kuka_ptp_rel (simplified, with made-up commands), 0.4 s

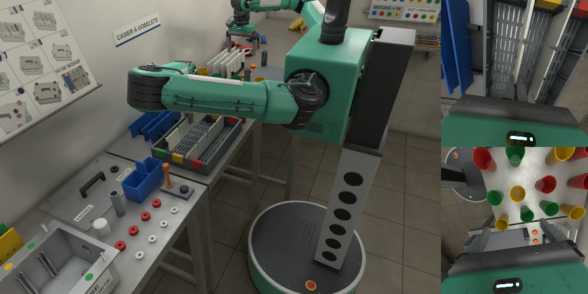R joints 109 55 -91 120 -73 97 -27, 475 -241 1108, -1 0 -100, 100 5 -1, 110. L joints 109 39 -115 115 -82 73 -16, 515 160 960, 0 0 -100, -100 -4 0, 4. Torso joints 624. Base. Camera -105 993 1618, 40 -68 -61, -88 -48 -4

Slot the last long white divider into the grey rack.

L: PTP_REL {A1 -0.95, A2 -0.16, A3 -0.40, A4 -0.12, A5 -1.05, A6 -0.70, A7 0.26}
L: GRIP(0.0)
